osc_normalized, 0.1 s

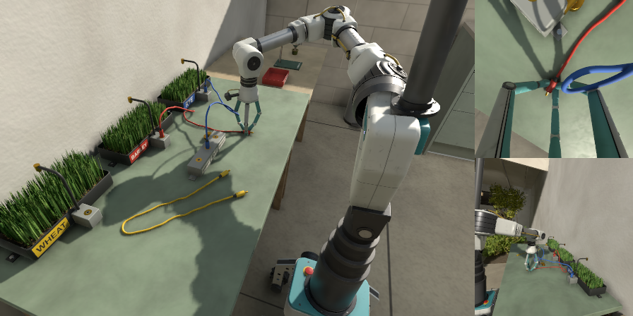R 461 -290 11, 0 0 -100, 26 -97 0, 8, tips 0 -16 199, 5 6 196, -4 6 196. Base. Camera 175 612 666, 26 -72 -65, -94 -35 2

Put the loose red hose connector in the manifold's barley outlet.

[0.000, 0.000, 0.000, 0.000, 0.000, 0.000, 0.93, 0.000, 0.000, 0.000, 0.000, 0.000, 0.000, 0.000, 0.000, 0.000, 0.000, 0.000, 0.000]
